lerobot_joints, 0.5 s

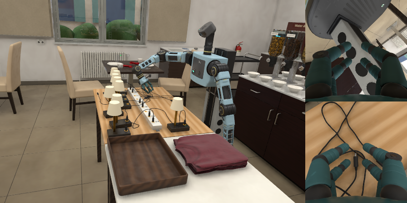R joints 87 47 -109 75 128 -91 -35, 428 -234 859, -53 36 -77, 56 83 0, 24, tips 19 -20 131, 19 20 131, -19 20 131, -19 -20 131. L joints -6 33 -97 33 7 50 -146, -26 223 473, -10 -77 -63, 66 -53 53, 17, tips 19 17 131, 19 -17 131, -19 -16 131, -19 17 131. Torso joints 667. Base. Camera 966 1540 1465, -29 -89 -36, -96 28 7
{"right_j1.pos": 87.1, "right_j2.pos": 47.1, "right_j3.pos": -108.7, "right_j4.pos": 74.6, "right_j5.pos": 127.7, "right_j6.pos": -90.7, "right_j7.pos": -34.5, "right_grip.pos": 22, "right_thumb_x.pos": 18.6, "right_thumb_y.pos": -20.3, "right_thumb_z.pos": 131.3, "right_index_x.pos": 18.6, "right_index_y.pos": 20.1, "right_index_z.pos": 131.1, "right_middle_x.pos": -18.6, "right_middle_y.pos": 20.0, "right_middle_z.pos": 131.1, "right_ring_x.pos": -18.6, "right_ring_y.pos": -19.8, "right_ring_z.pos": 131.4, "left_j1.pos": -5.6, "left_j2.pos": 33.2, "left_j3.pos": -97.3, "left_j4.pos": 33.1, "left_j5.pos": 6.7, "left_j6.pos": 50.4, "left_j7.pos": -146.0, "left_grip.pos": 15, "left_thumb_x.pos": 18.6, "left_thumb_y.pos": 16.8, "left_thumb_z.pos": 131.2, "left_index_x.pos": 18.6, "left_index_y.pos": -16.6, "left_index_z.pos": 131.1, "left_middle_x.pos": -18.6, "left_middle_y.pos": -16.4, "left_middle_z.pos": 131.0, "left_ring_x.pos": -18.6, "left_ring_y.pos": 16.7, "left_ring_z.pos": 131.1, "t1.pos": 666.6, "forward.pos": 0.0, "left.pos": 0.0, "turn_left.pos": 0.0}

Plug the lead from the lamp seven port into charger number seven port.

{"right_j1.pos": 84.4, "right_j2.pos": 45.7, "right_j3.pos": -109.0, "right_j4.pos": 72.0, "right_j5.pos": 126.4, "right_j6.pos": -90.1, "right_j7.pos": -38.0, "right_grip.pos": 23, "right_thumb_x.pos": 18.6, "right_thumb_y.pos": -20.7, "right_thumb_z.pos": 131.2, "right_index_x.pos": 18.6, "right_index_y.pos": 21.4, "right_index_z.pos": 131.0, "right_middle_x.pos": -18.6, "right_middle_y.pos": 21.2, "right_middle_z.pos": 131.1, "right_ring_x.pos": -18.6, "right_ring_y.pos": -21.1, "right_ring_z.pos": 131.3, "left_j1.pos": -5.6, "left_j2.pos": 33.3, "left_j3.pos": -97.3, "left_j4.pos": 33.2, "left_j5.pos": 6.7, "left_j6.pos": 50.4, "left_j7.pos": -146.0, "left_grip.pos": 16, "left_thumb_x.pos": 18.6, "left_thumb_y.pos": 16.4, "left_thumb_z.pos": 130.7, "left_index_x.pos": 18.6, "left_index_y.pos": -17.2, "left_index_z.pos": 130.6, "left_middle_x.pos": -18.6, "left_middle_y.pos": -16.8, "left_middle_z.pos": 131.1, "left_ring_x.pos": -18.6, "left_ring_y.pos": 16.5, "left_ring_z.pos": 131.1, "t1.pos": 666.6, "forward.pos": 0.2, "left.pos": 0.1, "turn_left.pos": 0.0}
